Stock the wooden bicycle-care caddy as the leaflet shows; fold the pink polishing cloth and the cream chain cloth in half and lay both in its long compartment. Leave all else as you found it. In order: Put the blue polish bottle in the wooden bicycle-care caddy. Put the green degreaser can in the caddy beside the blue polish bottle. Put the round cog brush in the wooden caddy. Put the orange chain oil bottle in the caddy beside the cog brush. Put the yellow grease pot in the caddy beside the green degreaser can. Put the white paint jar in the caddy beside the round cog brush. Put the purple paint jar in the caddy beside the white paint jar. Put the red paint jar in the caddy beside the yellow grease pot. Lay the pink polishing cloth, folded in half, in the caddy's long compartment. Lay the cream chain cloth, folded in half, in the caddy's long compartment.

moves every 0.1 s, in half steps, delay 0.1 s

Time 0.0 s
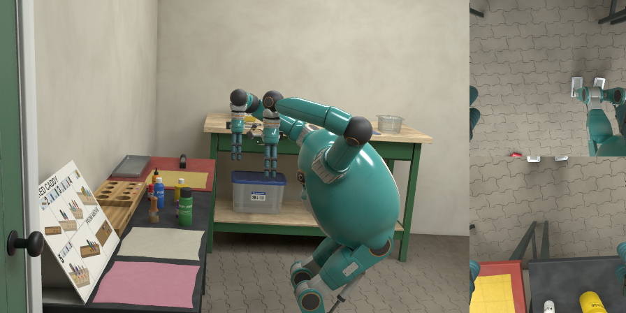C513 R508624789500600499500499400126t500425646i512574647m488574647e523579861 L535614689500600500500500600126t500575645i512426647m488426647e601572658

hold
R500496500e496504498 L500496500
R500484500e490510497 L500484500e497494494
R502470501e489506494 L502470501e496486491
R502458501499500502500e493494492 L502458501499500502500e494478490
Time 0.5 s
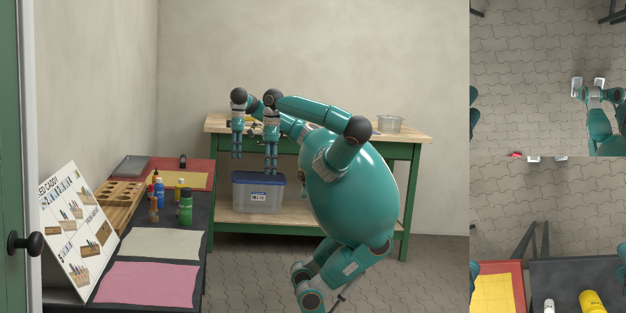C513 R509621789500600499500499400126t500425646i512574647m488574647e522580860 L535610689500600500500500600126t500575645i512426647m488426647e601571657

R503446499e497484489 L503448499e492474489
R500446500e499478488 L501448498e491472491
R500458500502500501500e502476492 L500458500500500500500e493472492
R500462500e504472493 L500462500e494472490
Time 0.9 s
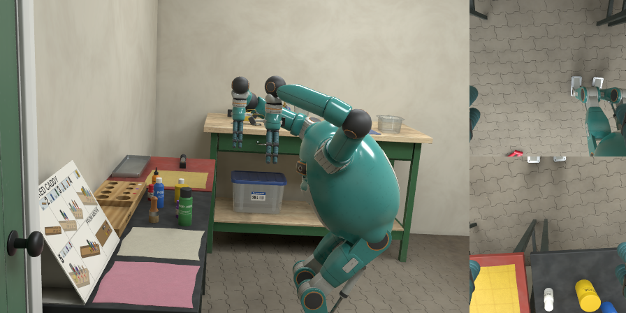C513 R509610789499600499500499400126t500425646i512574647m488574647e522577859 L536601688499600499500501600126t500575645i512426647m488426647e599566656

R501458498e507466495 L500458500e494472490
R501460498e509468496 L502460501501500503500e492474489
R502458501499500502500e509468496 L502458501e487480486
R502456501e513464498 L500456500e469498481
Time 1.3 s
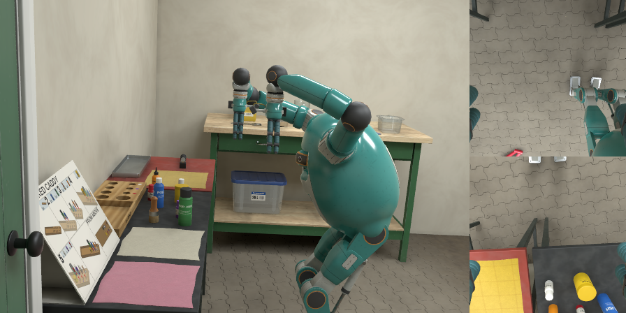C513 R509601789499600499500499400126t500425646i512574647m488574647e523570858 L536592689498600500500500600126t500575645i512426647m488426647e598560654

R500462500e514466496 L500462500e449524477
R498464499e513468493 L501466498e455520482
R499466497e515470492 L500466500e477492492
R500468500e518472492 L500466500e494468499
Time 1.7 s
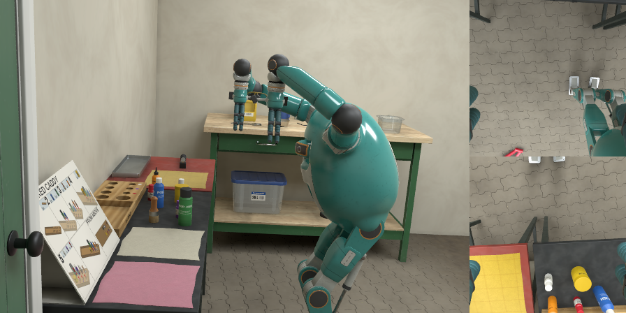C513 R509593789498600499500499400126t500425646i512574647m488574647e526562857 L536583688498600500500500600126t500575645i512426647m488426647e590562650

R499476502501500498500e523476492 L497472501499500497500e501460503
R497494501500500496500e516494491 L495490502e501470503
R496506500e506510494 L493504501499500497500e497488501
R496510500
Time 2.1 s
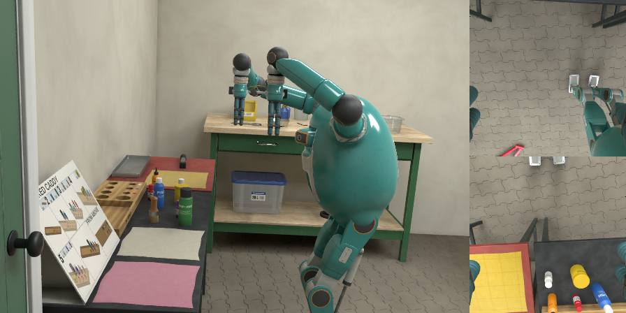C513 R509589789500600499500499400126t500425646i512574647m488574647e530558855 L536579689499600500499500600126t500575645i512426647m488426647e589555650

R498500499500500500500
hold
hold
L500498500 E500504
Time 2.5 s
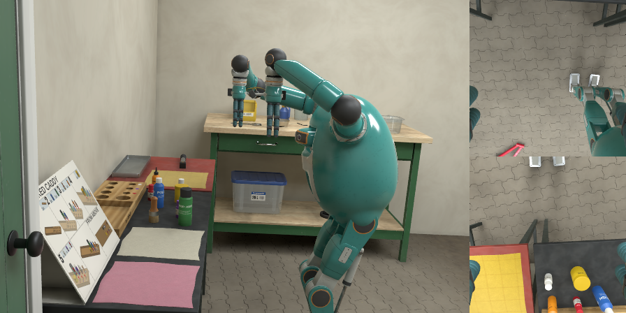C513 R508590789501600499500499400126t500425646i512574647m488574647e529560855 L535579689500600499499501600126t500575645i512426647m488426647e589555650

E499524
E497554
R500498500 E495580
E494589
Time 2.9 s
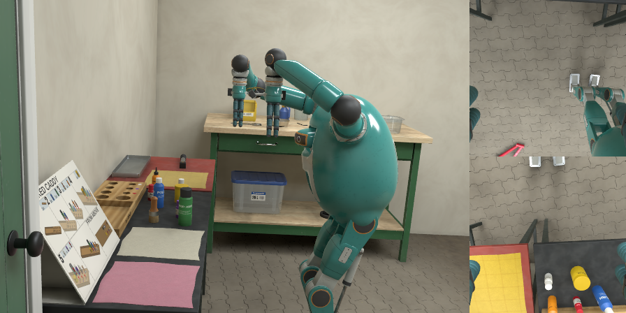C513 R508590789501600499500499400126t500425646i512574647m488574647e529560855 L535579689500600499499501600126t500575645i512426647m488426647e589555650

E495574
hold
hold
hold
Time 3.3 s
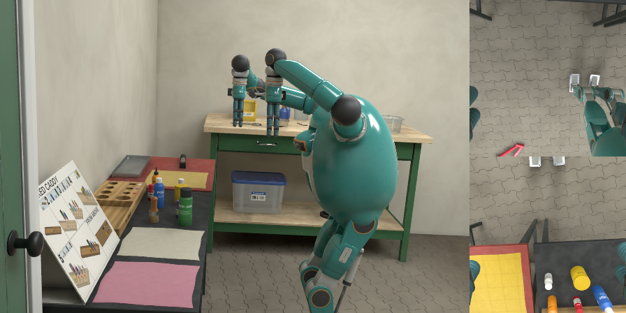C513 R508590789500600499500499400126t500425646i512574647m488574647e529559855 L535579689500600499499501600126t500575645i512426647m488426647e589555650

hold
hold
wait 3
B503503501
B507507502
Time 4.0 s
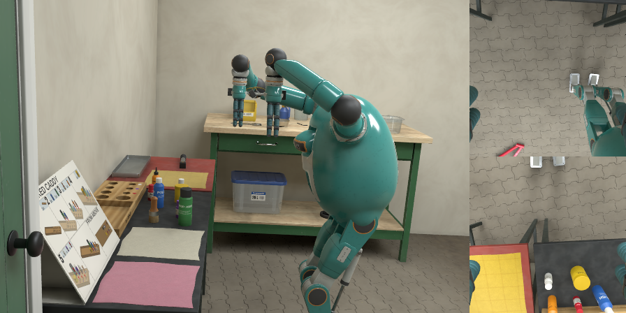C513 R508590789500600499500499400126t500425646i512574647m488574647e529559855 L535579689500600499499501600126t500575645i512426647m488426647e589555650

B511511504
B514514505
B518518506
B521521507
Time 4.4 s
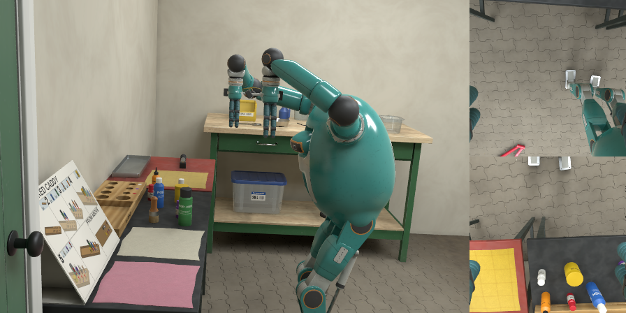C513 R502590781500600499502499400126t500425646i512574647m488574647e522559847 L530579681500600499498501600126t500575645i512426647m488426647e584555643

B524524509
B527528510
B530531510
B532532511
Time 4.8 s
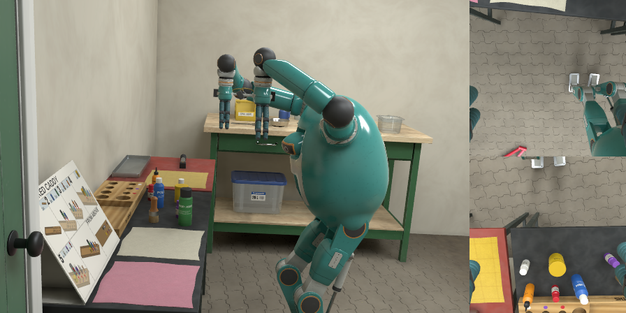C513 R491590766500600499504499400126t500425646i512574647m488574647e509559832 L522579667500600499495501600126t500575645i512426647m488426647e577555630

B534534512
B536536513
B537538513
B538539513
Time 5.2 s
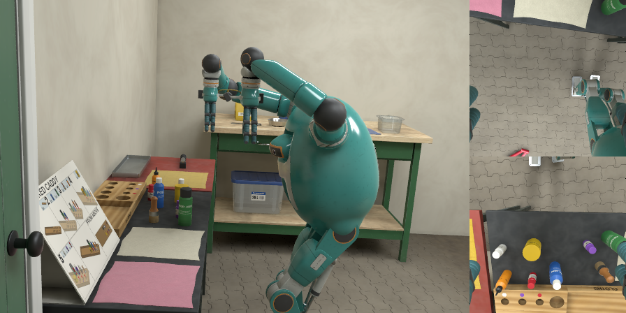C513 R476589746500600499508499400126t500425646i512574647m488574647e492559812 L511579648500600499491501600126t500575645i512426647m488426647e568555613

B538539513
B538539513
B538538514
B537538513
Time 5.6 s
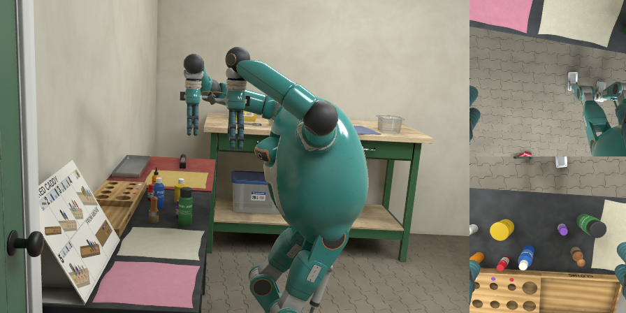C513 R463590725500600499512499401126t500425646i512574647m488574647e479559796 L501579629500600499488501599126t500575645i512426647m488426647e560555599

B536537513
B535536512
B533534512
B531531511
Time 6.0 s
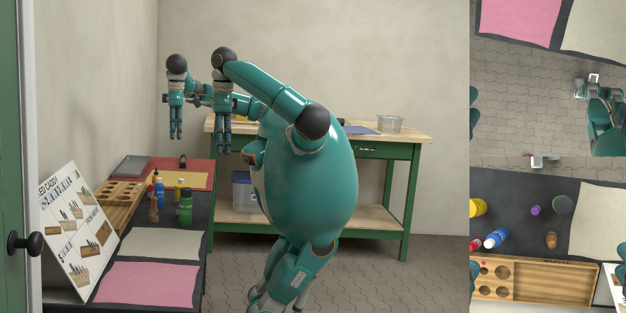C513 R449590701501600499516499401126t500425646i512574647m488574647e459559769 L491579606500600499484501599126t500575645i512426647m488426647e550555576

B529529510
B526526509
B523523508
B519520507
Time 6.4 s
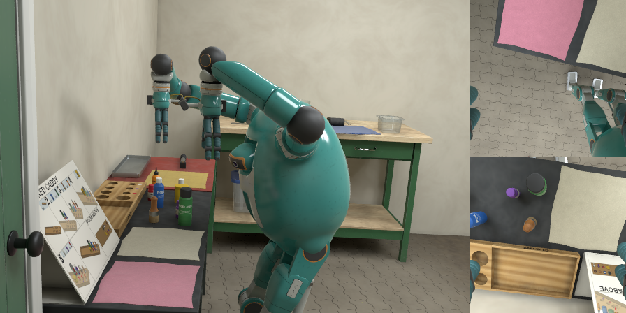C513 R440590686501600499518499402126t500425646i512574647m488574647e450559756 L485579592500600499481501598126t500575645i512426647m488426647e546555566

B516517506
B513513504
B509508503
B505504502
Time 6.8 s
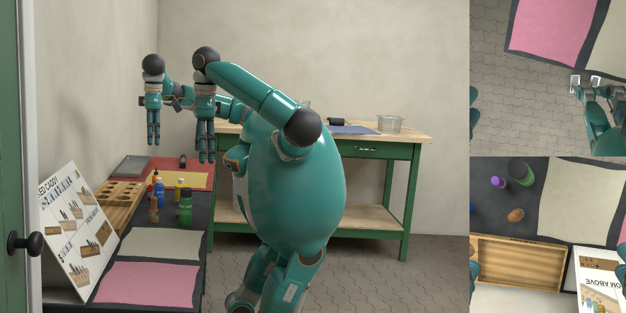C513 R435590676501600499520499402126t500425646i512574647m488574647e444559745 L482579583500600500480500598126t500575645i512426647m488426647e542555557

hold
hold
hold
hold
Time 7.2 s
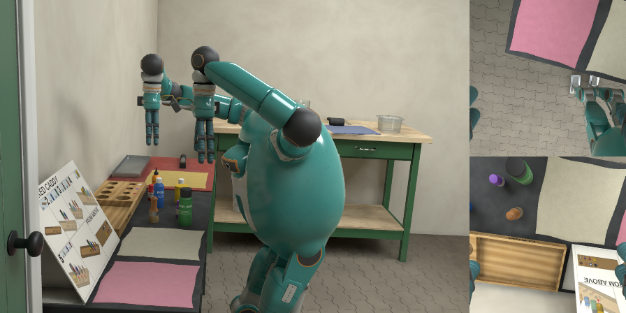C513 R435589676501600499520499402126t500425646i512574647m488574647e442559744 L482579583500600499479501598126t500575645i512426647m488426647e542555556

hold
E496500
E478498
E449495
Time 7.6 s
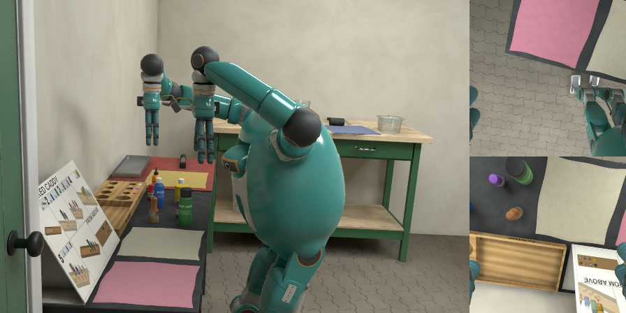C513 R435590676501600499520499402126t500425646i512574647m488574647e442559744 L481579582500600499479501598126t500575645i512426647m488426647e542555556

E416492
E385489
E364486
E353485
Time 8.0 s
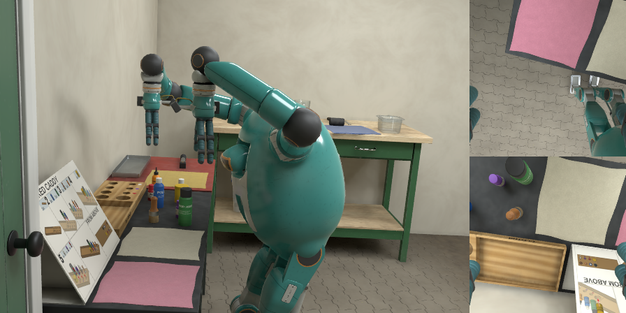C513 R435590676501600499520499402126t500425646i512574647m488574647e442559744 L481579582500600499479501598126t500575645i512426647m488426647e542555556

E354485
E367487
E390489
E422492
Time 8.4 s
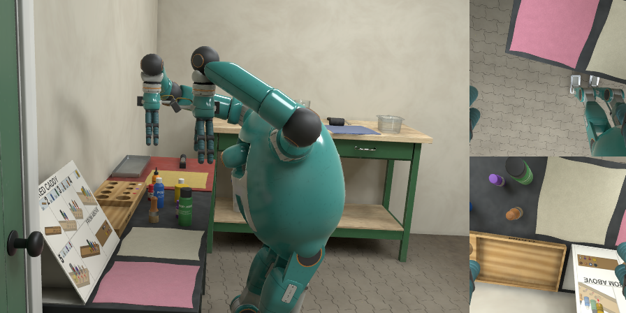C513 R435590676501600499520499402126t500425646i512574647m488574647e442559744 L481579582500600499479501598126t500575645i512426647m488426647e542555556

hold
hold
hold
hold
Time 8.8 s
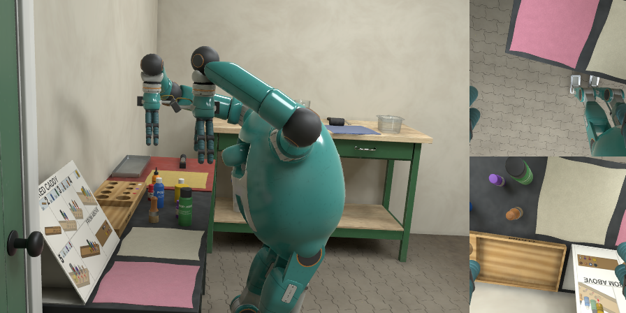C513 R435589676501600499520499402126t500425646i512574647m488574647e442559744 L481579582500600499479501598126t500575645i512426647m488426647e542555556

hold
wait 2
R499514522500496500500t500506500i500494500m500494500e501494530 L496514516500488500500t500493500i500507500m500507500
R498532545500492500500t500512500i500488500m500488500e501486562 L490530531500474500500t500488500i500512500m500512500
R497548571500488500500t500511500i500489500m500489500e507482588 L486540540500466500500t500489500i500511500m500511500
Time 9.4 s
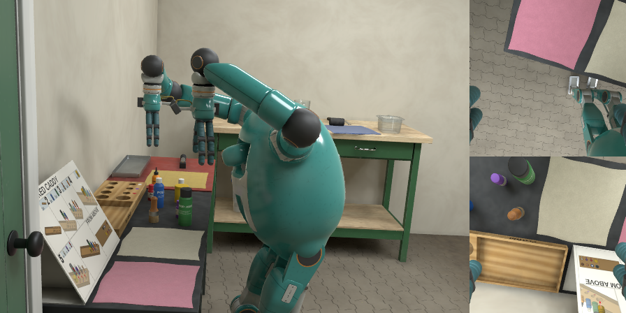C513 R435592678500600499522499403124t500429646i512570647m488570647e442559746 L481581584500600499473501596123t500571646i512431647m488431647e541555555

R497556583500484500500t500509499i500490499m500490499e511496598 L486542543500464500500t500491500i500511500m500511500
R498556589500482500500t500507500i500489500m500489500e512514597 L488540544500464500500t500493500i500511500m500511500
R498564589502482499500t500506500i500489500m500489500e514534591 L488544544500466500500t500494500i500511500m500511500
R497562587500484500500t500506500i500488500m500488500e519536588 L486542543501464502500t500494500i500511500m500511500
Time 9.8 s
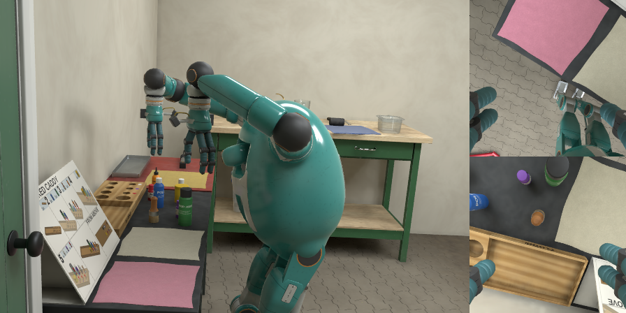C513 R435604696500600499534499406097t500441646i512555647m488555647e444558766 L478591594501600499449501586096t500559646i512445647m488445647e536558555

R497558587500484500500t500507500i500489500m500489500e528530588 L486538543501464502500t500494500i500511500m500511500
R498564589502482499500t500507500i500489500m500489500e533530585 L487542542502464499500t500493500i500504500m500504500
R497560587500482500500t500508500i500488500m500488500 L486540543500464500500t500492500i500504500m500504500
R497562587500484500500t500509500i500488500m500488500 L486544543500464500500t500491500
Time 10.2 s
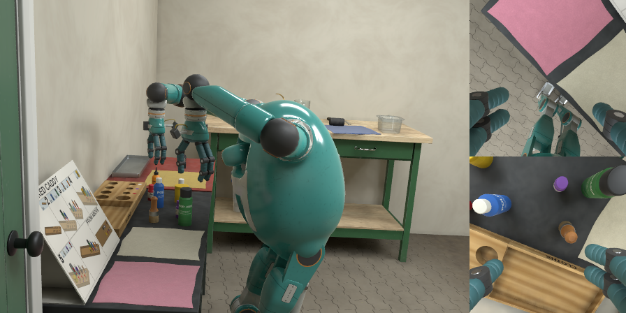C513 R434617716500600500546500411075t500449646i512542647m488542647e450565785 L475599603500600499428501569079t500551646i512455647m488455647e529562556

R497560587500484500500t500509500i500488500m500488500 L487542545501464502500t500499500i500504500m500504500
R497558587502484499500t500509500i500495500m500495500 L487540542501464502500t500501500i500501500m500501500
R497556583502484499500t500510500i500496500m500496500 L487540542500464500500t500498500
R498544564500488500500t500512500 L487542542502464499500t500494499i500505499m500505499
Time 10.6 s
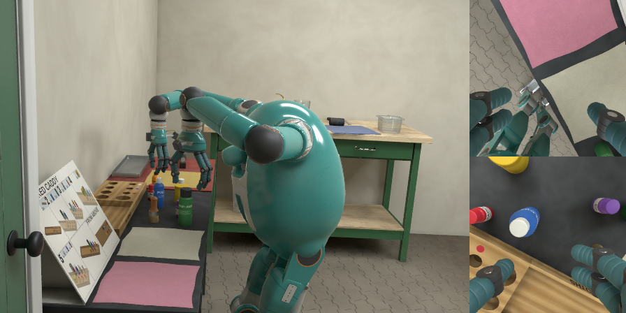C513 R434630735500600500556500417053t500460646i512530647m488530647e460570802 L472609613500600499412500547072t500547646i512458647m488458647e520567557

R499530542500492500500t500502499i500496499m500496499 L486542543502464499500t500498500i500500499m500500499
R500516521t500506498i500493498m500493498 L487542542500464500500t500497500i500502500m500502500
Rt500503500i500499500m500499500 L487542542500464500500t500501500i500497500m500497500
Rt500509499i500496500m500496500 L486542543501464502500t500500499
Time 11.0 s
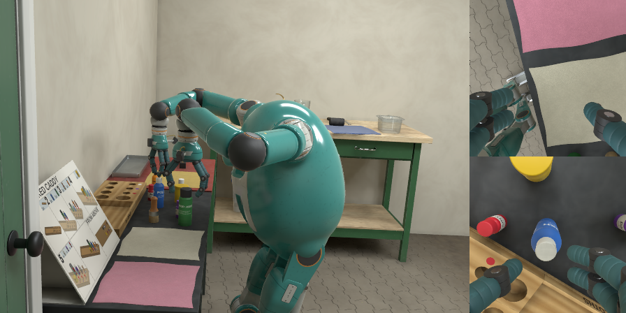C513 R434636743500600500561500420039t500469645i512525646m488525646e467571809 L469619623501600500402501519067t500543646i512459646m488459646e508574562

R499498498t500501501i500503501m500503501 L486542543501464502500i500498500m500498500
L487540542500464500500
L487540542500464500500
Rt500499500 L489536537500468500500
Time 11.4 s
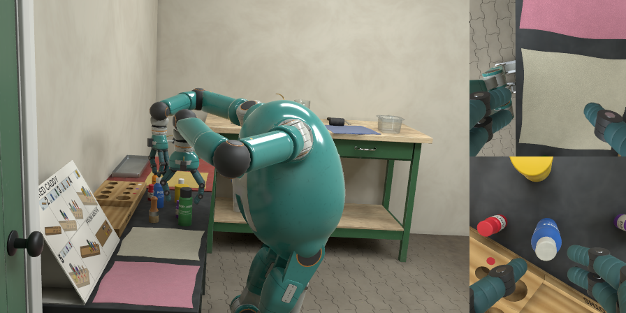C513 R434636743500600500561500420040t500471646i512527647m488527647e467571809 L466628633500600500400500492069t500544645i512458646m488458646e499580567

L491528528500474500500
L494516517501486502500
hold
hold
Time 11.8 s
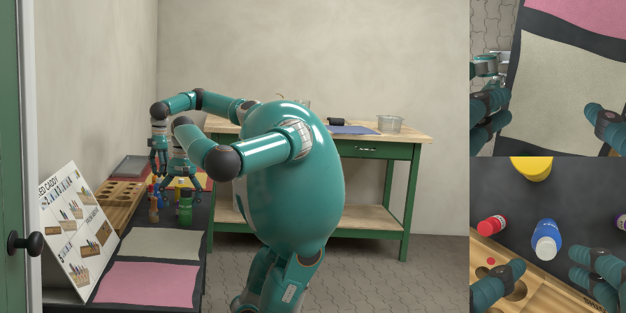C513 R434636743500600500560500420040t500471645i512528647m488528647e467571809 L464632637500600500402500480069t500544645i512458646m488458646e496583570

hold
R500514504t500505500i500495500m500495500
R501528509
R501532506t500505500i500495500m500495500
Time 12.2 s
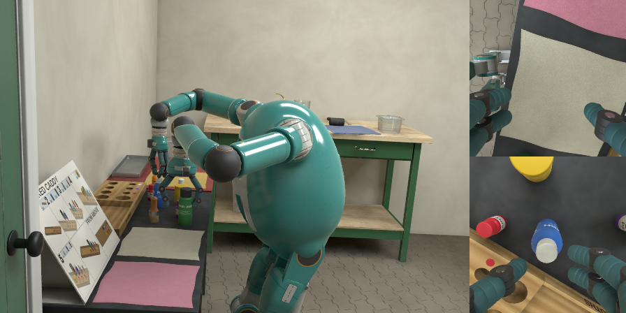C513 R434638743501600500560500420036t500473645i512526647m488526647e467571809 L464632637500600500402500480069t500544645i512458646m488458646e496583570

R501528502t500501500i500499500m500499500
R500518500501498502500t500505499i500496499m500496499
Rt500503500i500498500m500498500
Rt500506499i500496499m500496499
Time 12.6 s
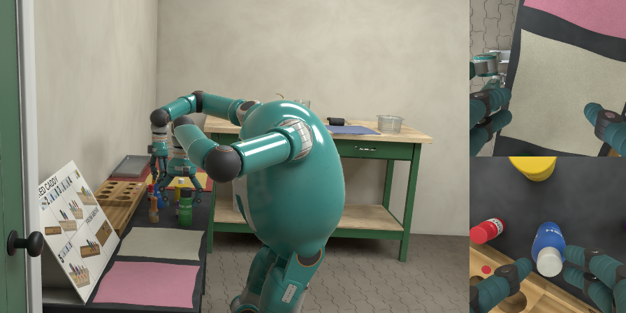C513 R434643744500600500561500421027t500477645i512522646m488522646e467574809 L464632637500600500402500480069t500544645i512458646m488458646e496583570

Rt500502500i500498500m500498500
Rt500504500i500496500m500496500
Rt500503501
Rt500504500i500496500m500496500
Rt500499500i500501500m500496500
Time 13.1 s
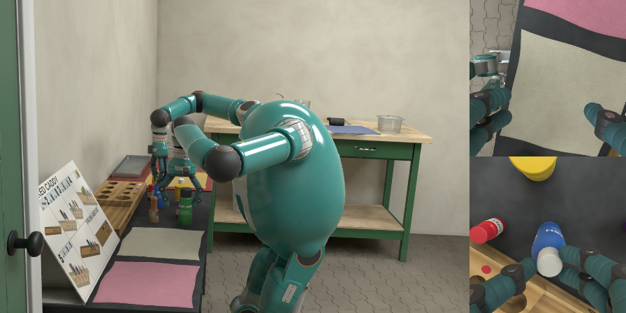C513 R434643744500600500561501421018t500482646i512518646m488517646e467574809 L464632637500600500402500480069t500544645i512458646m488458646e496583570

Rm500496500
Rt500505499i500497499m500499500
Rt500511497i500492498m500495498
R500496500
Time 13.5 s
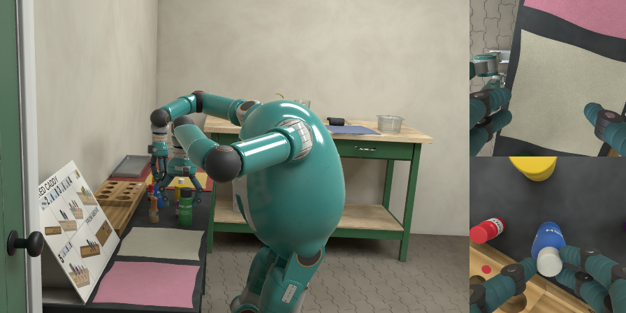C513 R434643744500600500561501421016t500483645i512518646m488515646e467573809 L464632637500600500402500480069t500544645i512458646m488458646e496583570

R500478500t500510496i500491497m500494497
R494456501i500490497m500493497
R472440504t500510496i500489497
R448436510t500511496m500493498
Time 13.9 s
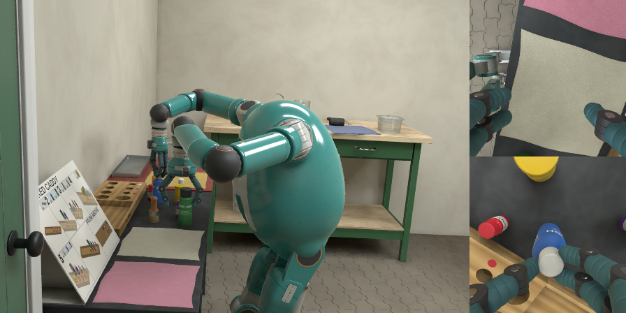C513 R433636744500600500561501421014t500485645i512518647m488514646e468572809 L464632637499600500402499480069t500544645i512458646m488458646e496583570

R426452515499500498500t500513495i500487496m500492497
R412474519t500514494i500486495m500491497
R405486520t500515493m500490496 L500500500
R405486520498500501500
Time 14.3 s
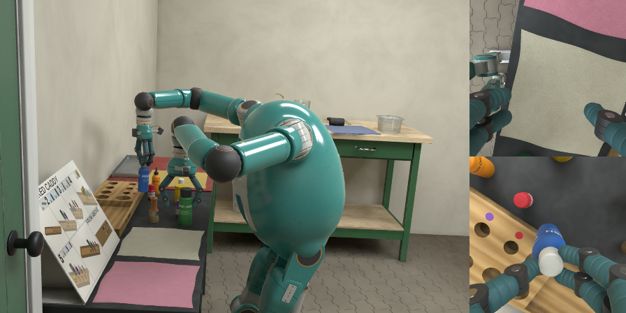C513 R416628748501600500561499421013t500485645i512518647m488513646e464570806 L464632637500600500402500480069t500544645i512458646m488458646e496583570

R407486519i500485495
R405486520
R405486520
R407490519500500500500
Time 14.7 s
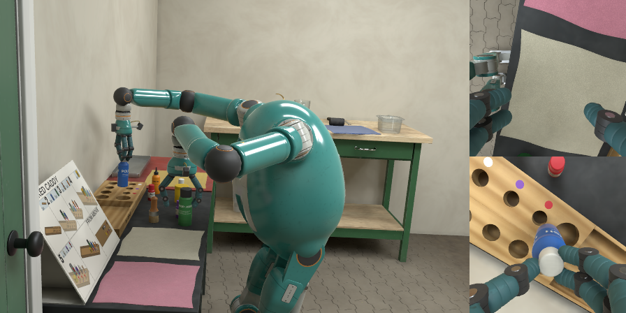C513 R395625752501600499561499421013t500485645i512518647m488513646e456572797 L464632637499600500402499480069t500544645i512458646m488458646e496583570

R417502516
R432516514
R459528510501500502500
R484530505
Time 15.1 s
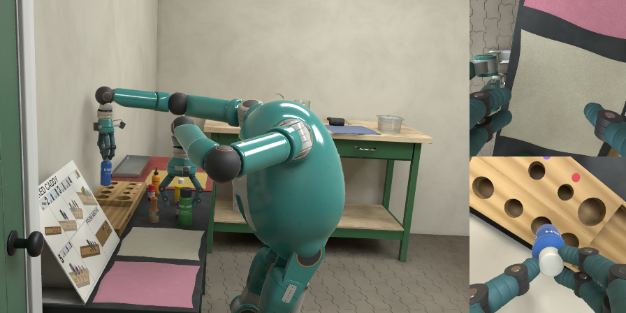C513 R379627756502600499561498421013t500486645i512518647m488513646e448575782 L464632637500600500402500480069t500544645i512458646m488458646e496583570

R497520502
hold
hold
R500500500
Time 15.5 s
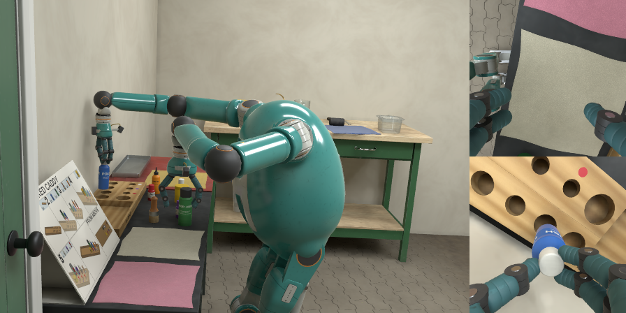C513 R378630756501600499561499421013t500486645i512518647m488513646e447576782 L464632637499600500402499480069t500544645i512458646m488458646e496583570

hold
R502504503
R501506506501500497500t500514494i500484494m500491497
R502506508501500495500
R503506505501500495500
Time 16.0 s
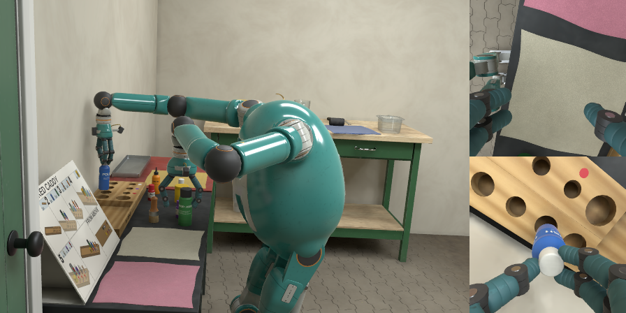C513 R378631757501600499561498421013t500485645i512518647m488513646e447576782 L464632637500600500402500480069t500544645i512458646m488458646e496583570

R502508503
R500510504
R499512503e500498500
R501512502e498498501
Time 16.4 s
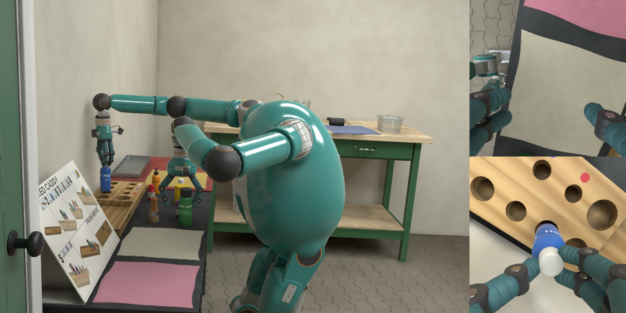C513 R379633758504600500561497421013t500485645i512518647m488513646e447577781 L464632637500600500402500480069t500544645i512458646m488458646e496583570

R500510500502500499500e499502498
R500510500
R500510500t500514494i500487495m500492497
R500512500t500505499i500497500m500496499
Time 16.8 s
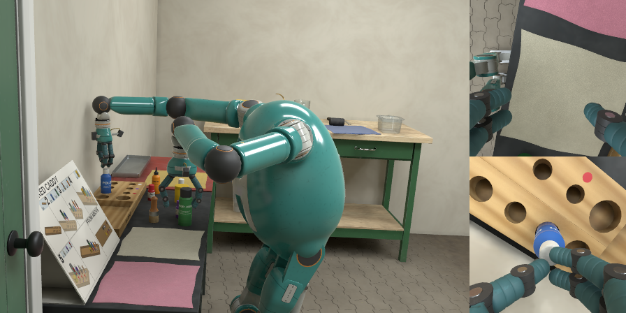C513 R379635758505600500561498421000t500496641i512506643m488507644e447577781 L465632637500600500402500480069t500544645i512458646m488458646e496584570

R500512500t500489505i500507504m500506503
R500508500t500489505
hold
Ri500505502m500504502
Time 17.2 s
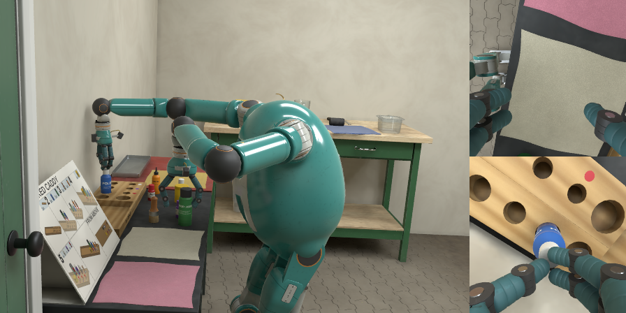C513 R379637758504600500561498421002t500490644i512509645m488509645e447578781 L464632637499600500402499480069t500544645i512458646m488458646e496583570

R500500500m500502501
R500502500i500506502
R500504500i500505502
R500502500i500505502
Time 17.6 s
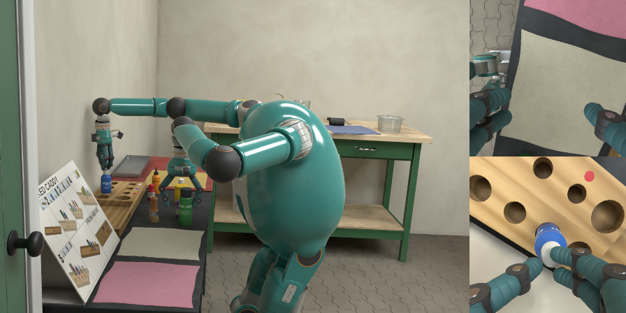C513 R379637758504600500561498421008t500487645i512511646m488512647e447578781 L464632637500600500402500480069t500544645i512458646m488458646e496584570

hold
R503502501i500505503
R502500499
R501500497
